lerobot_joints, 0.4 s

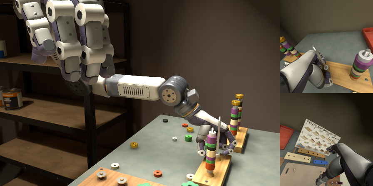R joints 79 6 -67 80 -140 94 -118, 633 53 355, 0 0 -100, 100 0 0, 96, tips 15 -12 123, 21 106 124, 4 106 125, -13 107 122, -28 104 102. L joints 4 29 14 80 16 -51 49, 539 539 27, 30 -20 -93, -56 -83 0, 18, tips 17 -24 106, 17 -70 108, 7 -44 67, -10 -41 58, -22 -39 53. Torso joints 855. Camera 870 -72 387, -70 67 -25, 69 72 0
{"right_j1.pos": 79.0, "right_j2.pos": 5.6, "right_j3.pos": -66.6, "right_j4.pos": 80.2, "right_j5.pos": -139.9, "right_j6.pos": 94.1, "right_j7.pos": -117.7, "right_grip.pos": 100, "right_thumb_x.pos": 15.0, "right_thumb_y.pos": -12.0, "right_thumb_z.pos": 123.1, "right_index_x.pos": 21.1, "right_index_y.pos": 105.6, "right_index_z.pos": 124.2, "right_middle_x.pos": 4.0, "right_middle_y.pos": 106.3, "right_middle_z.pos": 125.3, "right_ring_x.pos": -12.5, "right_ring_y.pos": 106.7, "right_ring_z.pos": 121.6, "right_little_x.pos": -28.1, "right_little_y.pos": 104.4, "right_little_z.pos": 102.2, "left_j1.pos": 3.5, "left_j2.pos": 29.2, "left_j3.pos": 14.5, "left_j4.pos": 80.0, "left_j5.pos": 16.2, "left_j6.pos": -50.9, "left_j7.pos": 49.2, "left_grip.pos": 19, "left_thumb_x.pos": 17.3, "left_thumb_y.pos": -24.0, "left_thumb_z.pos": 106.2, "left_index_x.pos": 17.4, "left_index_y.pos": -69.7, "left_index_z.pos": 108.1, "left_middle_x.pos": 6.6, "left_middle_y.pos": -44.2, "left_middle_z.pos": 67.0, "left_ring_x.pos": -9.9, "left_ring_y.pos": -40.9, "left_ring_z.pos": 57.9, "left_little_x.pos": -21.5, "left_little_y.pos": -39.4, "left_little_z.pos": 52.7, "t1.pos": 855.0}

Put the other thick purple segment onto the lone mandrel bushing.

{"right_j1.pos": 79.0, "right_j2.pos": 5.6, "right_j3.pos": -66.6, "right_j4.pos": 80.2, "right_j5.pos": -139.9, "right_j6.pos": 94.1, "right_j7.pos": -117.7, "right_grip.pos": 100, "right_thumb_x.pos": 14.9, "right_thumb_y.pos": -12.0, "right_thumb_z.pos": 123.1, "right_index_x.pos": 21.1, "right_index_y.pos": 105.6, "right_index_z.pos": 124.3, "right_middle_x.pos": 3.9, "right_middle_y.pos": 106.3, "right_middle_z.pos": 125.3, "right_ring_x.pos": -12.6, "right_ring_y.pos": 106.7, "right_ring_z.pos": 121.6, "right_little_x.pos": -28.1, "right_little_y.pos": 104.3, "right_little_z.pos": 102.2, "left_j1.pos": 3.3, "left_j2.pos": 29.2, "left_j3.pos": 14.7, "left_j4.pos": 80.3, "left_j5.pos": 15.8, "left_j6.pos": -51.2, "left_j7.pos": 49.4, "left_grip.pos": 19, "left_thumb_x.pos": 17.1, "left_thumb_y.pos": -23.3, "left_thumb_z.pos": 106.1, "left_index_x.pos": 17.2, "left_index_y.pos": -70.9, "left_index_z.pos": 108.1, "left_middle_x.pos": 6.6, "left_middle_y.pos": -43.7, "left_middle_z.pos": 73.8, "left_ring_x.pos": -9.9, "left_ring_y.pos": -40.6, "left_ring_z.pos": 63.0, "left_little_x.pos": -21.3, "left_little_y.pos": -39.6, "left_little_z.pos": 59.0, "t1.pos": 855.0}
